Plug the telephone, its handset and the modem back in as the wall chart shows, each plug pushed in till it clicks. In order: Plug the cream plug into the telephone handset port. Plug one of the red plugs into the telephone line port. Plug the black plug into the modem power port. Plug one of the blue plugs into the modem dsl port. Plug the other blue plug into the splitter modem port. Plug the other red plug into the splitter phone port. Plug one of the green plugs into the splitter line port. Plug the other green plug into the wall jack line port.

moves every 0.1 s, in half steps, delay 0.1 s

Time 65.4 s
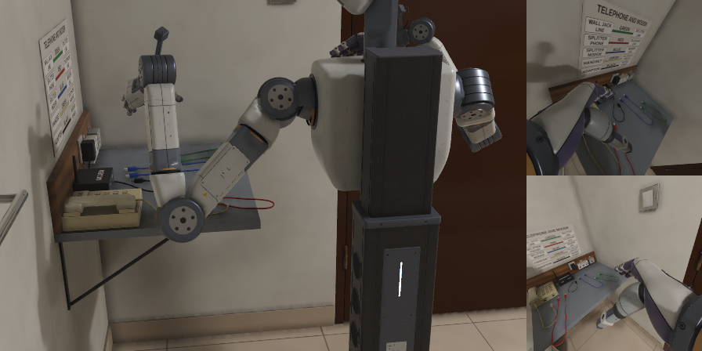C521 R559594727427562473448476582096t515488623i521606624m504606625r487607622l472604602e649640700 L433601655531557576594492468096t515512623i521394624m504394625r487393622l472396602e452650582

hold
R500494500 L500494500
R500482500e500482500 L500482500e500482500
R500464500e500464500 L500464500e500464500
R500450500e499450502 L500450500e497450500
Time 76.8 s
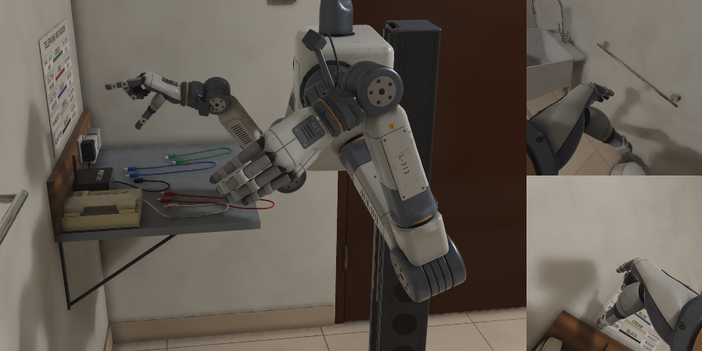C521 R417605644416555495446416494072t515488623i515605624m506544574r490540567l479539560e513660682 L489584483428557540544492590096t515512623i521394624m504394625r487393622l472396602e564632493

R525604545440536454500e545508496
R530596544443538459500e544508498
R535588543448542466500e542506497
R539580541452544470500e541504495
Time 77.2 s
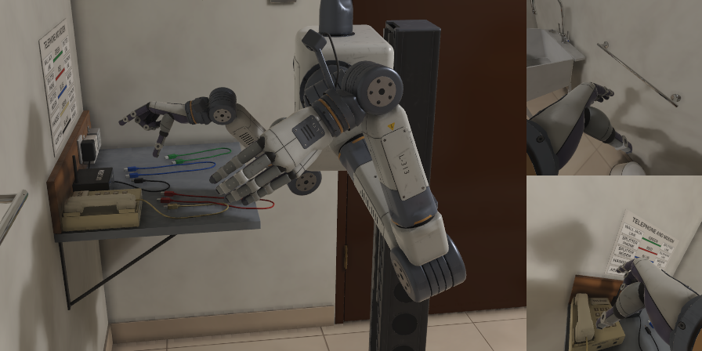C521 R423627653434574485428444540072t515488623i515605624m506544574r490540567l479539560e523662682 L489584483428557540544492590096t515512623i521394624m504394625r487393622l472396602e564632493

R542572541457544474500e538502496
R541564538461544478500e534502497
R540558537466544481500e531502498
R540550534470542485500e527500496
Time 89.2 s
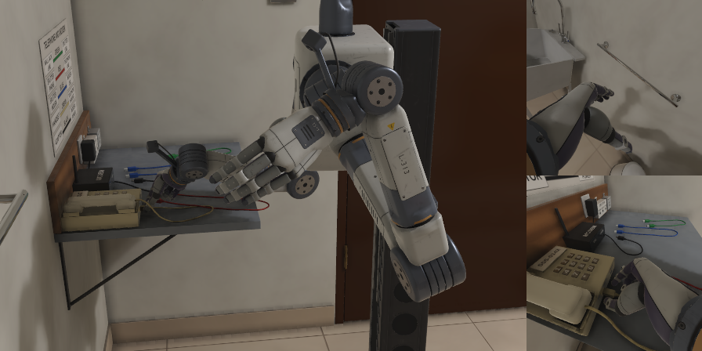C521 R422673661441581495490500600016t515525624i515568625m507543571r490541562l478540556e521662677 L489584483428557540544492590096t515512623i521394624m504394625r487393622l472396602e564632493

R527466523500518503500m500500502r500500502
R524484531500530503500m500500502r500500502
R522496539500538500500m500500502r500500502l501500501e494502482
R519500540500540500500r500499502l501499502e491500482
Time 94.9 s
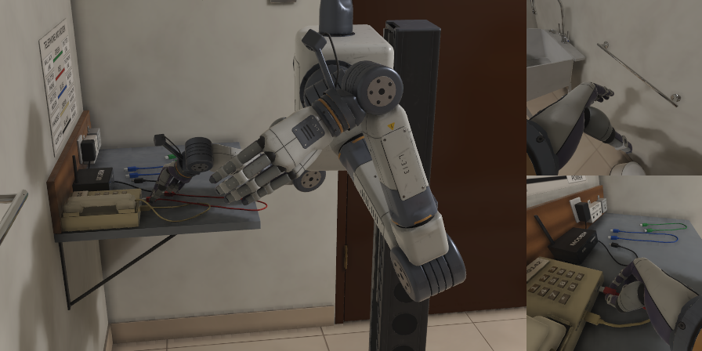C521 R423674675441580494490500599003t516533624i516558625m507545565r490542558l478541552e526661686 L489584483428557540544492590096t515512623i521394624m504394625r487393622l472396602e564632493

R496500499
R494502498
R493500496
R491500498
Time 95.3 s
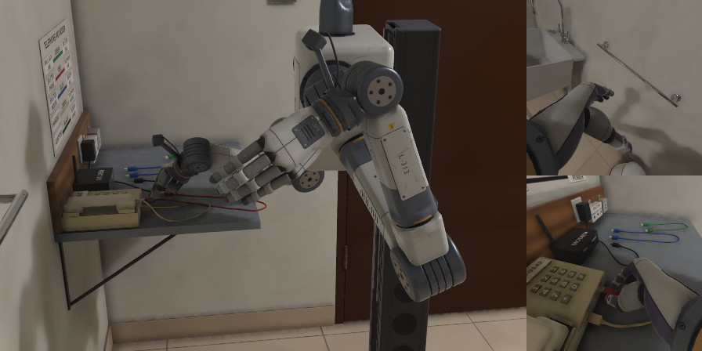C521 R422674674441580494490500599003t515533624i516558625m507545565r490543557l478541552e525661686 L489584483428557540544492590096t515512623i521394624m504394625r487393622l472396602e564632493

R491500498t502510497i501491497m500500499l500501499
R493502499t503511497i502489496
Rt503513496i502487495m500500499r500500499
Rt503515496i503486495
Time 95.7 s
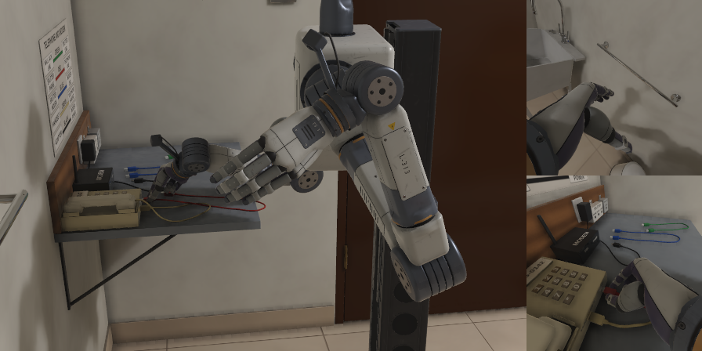C521 R421674674441580494490500599003t515534624i516558625m507545564r490543557l478542552e524661685 L489583483428557540544492590096t515512623i521394624m504394625r487393622l472396602e564632493

Rt503516495i503485494
Rt503517495i503484494m500500499
Rt503516494
R496500499t504522491i503477490
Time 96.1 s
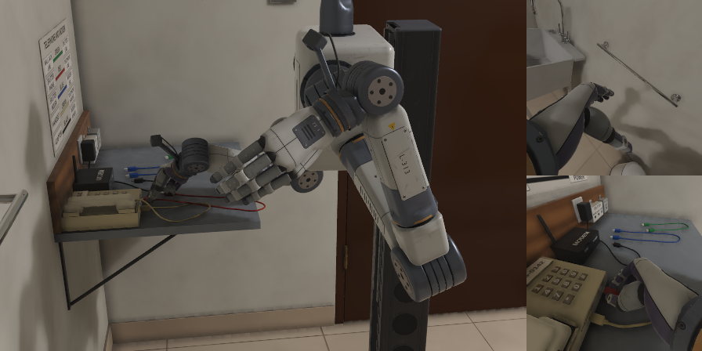C521 R421674674441580494490500599002t515534624i517558625m507545563r490543556l478542551e524661685 L489583483428557540544492590096t515512623i521394624m504394625r487393622l472396602e564632493

R491502498500502500500t504524490i503476489
R488502495500506500500i503475488
R484502494499508502500
R482502493500506503500
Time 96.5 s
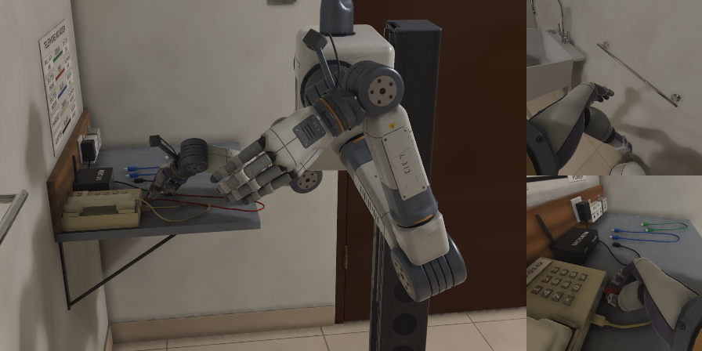C521 R421674674441580495492500600001t514536623i518558626m507545563r490543556l478542551e523661684 L489583483428557540544492590096t515512623i521394624m504394625r487393622l472396602e564632493

R481502494t507522491
R481504494500500500500
R483504496
hold
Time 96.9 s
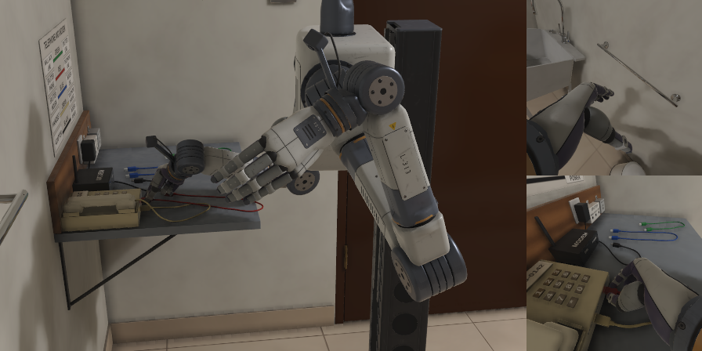C521 R419674674440580497495500600000t514536623i517558626m507545563r490543556l478542551e521661682 L490583483428557540544492590096t515512623i521394624m504394625r487393622l472396602e564632493

hold
hold
R494502500500494500500
R500500503500490500500t508522491i504475489
R502500504e510496522
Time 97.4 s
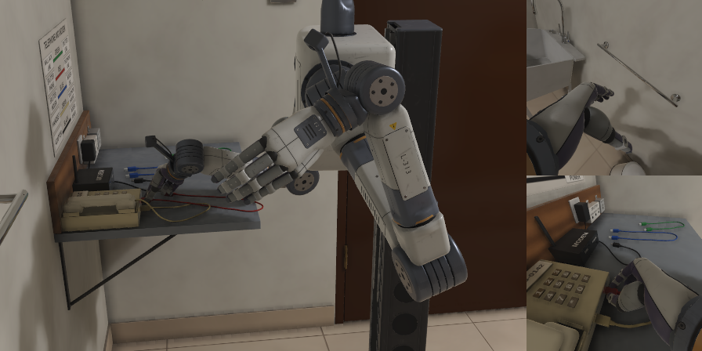C521 R420674674441580496493500600001t515536623i517558626m507545563r490543556l478542551e522661683 L490583483428557540544492590096t515512623i521394624m504394625r487393622l472396602e564632493

R503500503t505517494i503481492
R503500503t501506498i501493498
Rt499499500i500501500
Rt499498500i500504500
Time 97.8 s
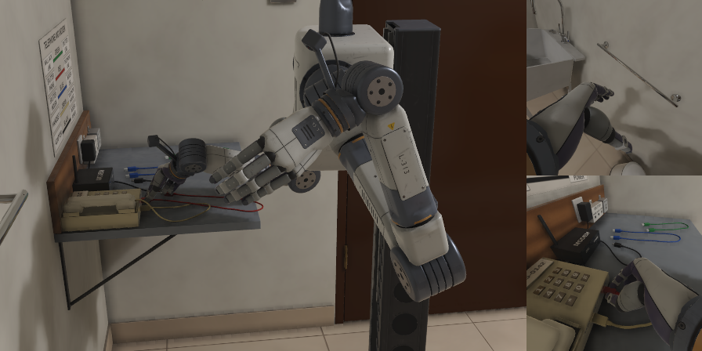C521 R420674674441580495491500600002t516535624i517558626m507545563r490543556l478542551e523661685 L489584483428557540543492590096t515512623i521394624m504394625r487393622l472396602e564632493

Rt499496500i500505500
Rt499493500i499508500m500499505r500499502l501498502
Rt500493500i499506500m499499506r500498506l500499503
Rt500497500m499500507r500498506l501498505
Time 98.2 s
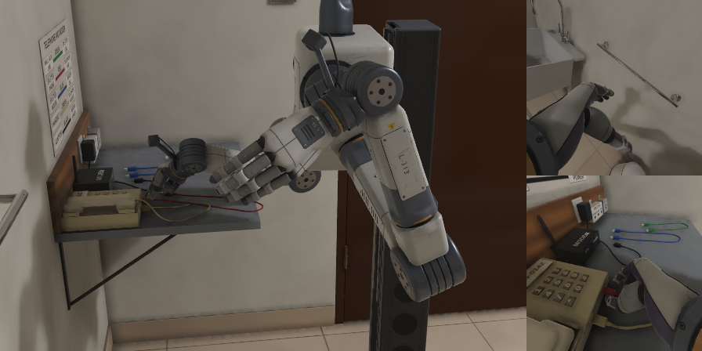C521 R420674674441580495491500600010t515529624i516564626m507544564r490542557l478541552e523661685 L489584483428557540544492590096t515512623i521394624m504394625r487393622l472396602e564632493

R503496500t500499500m500500502r500499502l500499503
R510476506m500500502r500500502
R517458517m500500502r500500504l500500502
R508460549500500503500
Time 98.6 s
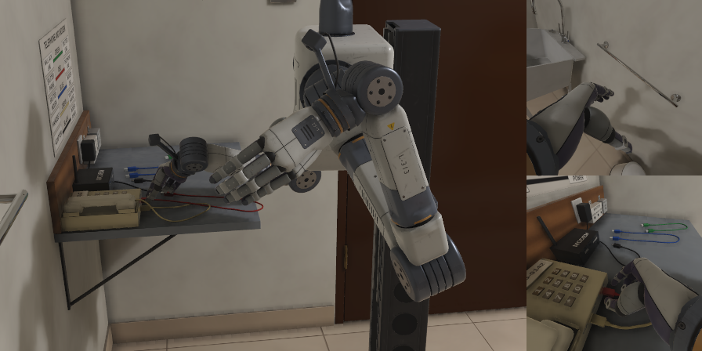C521 R421672675441580495491500600015t515526624i515568626m506544569r490540562l478539556e523661685 L489584483428557540544492590096t515512623i521394624m504394625r487393622l472396602e564632493

R491476579499500504500m500500502e508486552
R478486600499498504500m500500502l500500502e506480563
R476492603499498504500m500500502e506478561
R477498601m500500502l501500501e510478553
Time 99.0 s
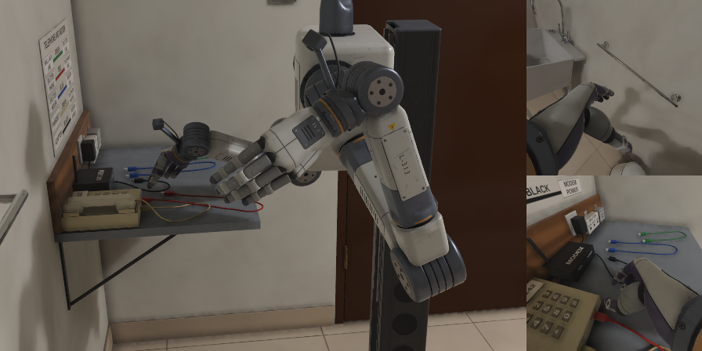C521 R420666688439579494491500600015t515526624i515568626m506543572r490540566l478539558e525658694 L489584483428557540544492590096t515512623i521394624m504394625r487393622l472396602e564632493

R479504598500500506500e511478549
R480506594e509480545
R483510585500500503500e507482538
R485508566500500503500e504484527
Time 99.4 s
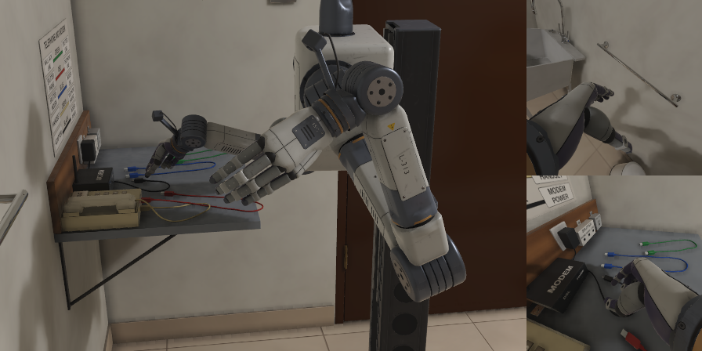C521 R416666708437577494490500600015t515526624i515568626m506543574r490540566l479539559e526654704 L489584483428557540544492590096t515512623i521394624m504394625r487393622l472396602e564632493

R488508548500500503500
R495504525
R498500509
hold
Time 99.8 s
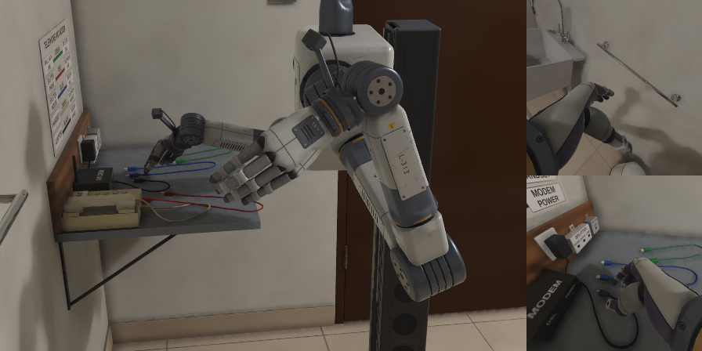C521 R413668719436576493490500599015t515526624i515568626m506543574r490540566l479539559e527652708 L489584483428557540544492590096t515512623i521394624m504394625r487393622l472396602e564632493

hold
hold
R492518501
R484534500
R482538500
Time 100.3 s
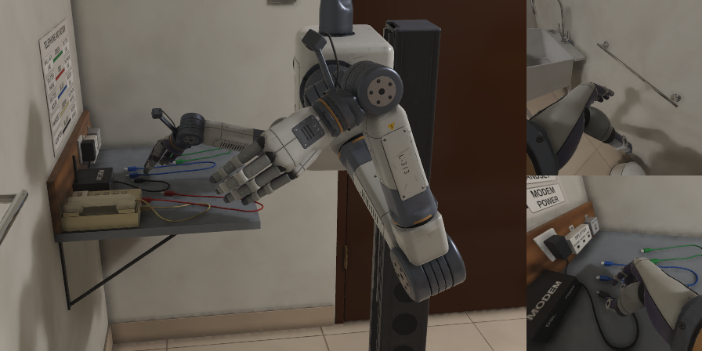C521 R412669719435576494490500599015t515526624i515568626m506543574r490540566l479539559e527652708 L489584483428557540544492590096t515512623i521394624m504394625r487393622l472396602e564632493

R482530500
R484524500t501504499i500495499
R487520500t500502500i499498500
R492512501t500503500i500496499
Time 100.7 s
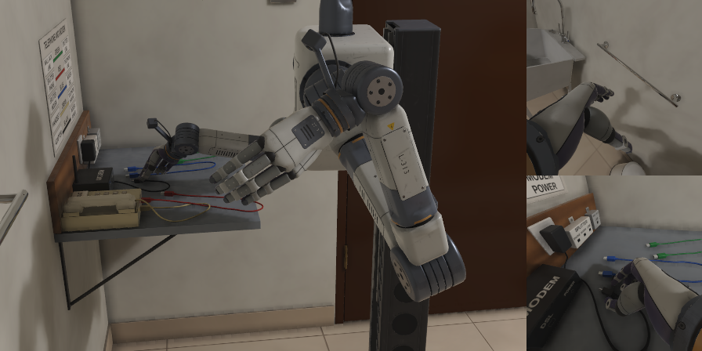C521 R409675719436576493490500599014t515526624i516567625m506543574r490540566l479539559e524653705 L489584483428557540544492590096t515512623i521394624m504394625r487393622l472396602e564632493

Rt500500501i500501500
R500502500t500502499i500496499
Rt500504500i500497500
hold
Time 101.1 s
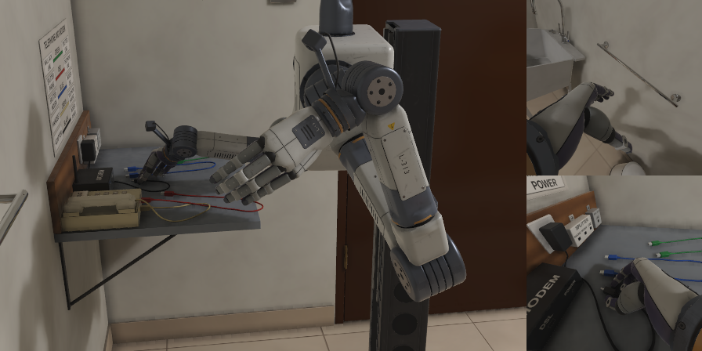C521 R408677719435576493490500599010t515529624i515564625m506543574r490540566l479539559e524653705 L489584483428557540544492590096t515512623i521394624m504394625r487393622l472396602e564632493

Ri500498501
Rt499503501i500497501
Rt499504500i500496500
Rt499505500i501494500
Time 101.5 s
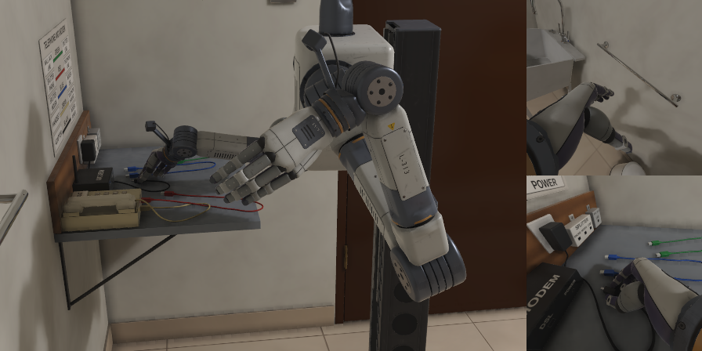C521 R408677719435576493490500599005t516532624i515561626m506543574r490540566l479539559e524653705 L489584483428557540544492590096t515512623i521394624m504394625r487393622l472396602e564632493

Rt499503499i500497499
Rt500507498i501493498m500500499r500500499
Rt500511496i502490496m500500497r500500497l500500497
Rt500513496i502488496
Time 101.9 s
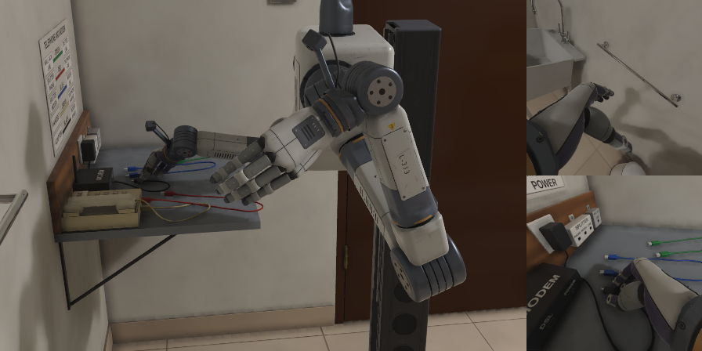C521 R408677719435576493490500599003t516533625i516559626m506543574r490540566l479539559e524653705 L489584483428557540544492590096t515512623i521394624m504394625r487393622l472396602e564632493

Rt500511497i502490497m500500497r500500497
Rt500507498i501494498m500500497r500500497l500500498
Rt499505498i500495498m500500497l500501498
Ri500495498m500500497r500500497l500501498
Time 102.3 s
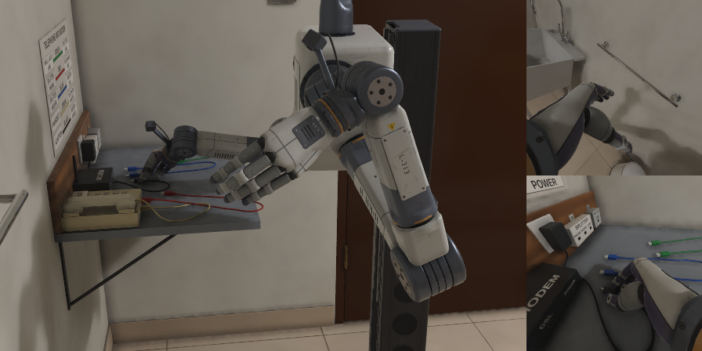C521 R408677719435576493490500599002t516534624i516558626m507544570r490540562l479540556e524653705 L489584483428557540544492590096t515512623i521394624m504394625r487393622l472396602e564632493

Rr499501498
hold
R498488499
R497464495e490494512
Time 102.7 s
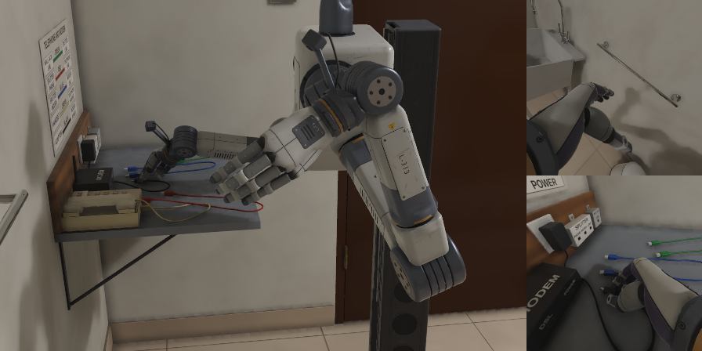C521 R408677719436576494490500599003t516534624i516559625m507544567r490541559l478541554e524653705 L489584483428557540544492590096t515512623i521394624m504394625r487393622l472396602e564632493

R484460481
R470484464500498500500
R458506459
R457512474t502506499
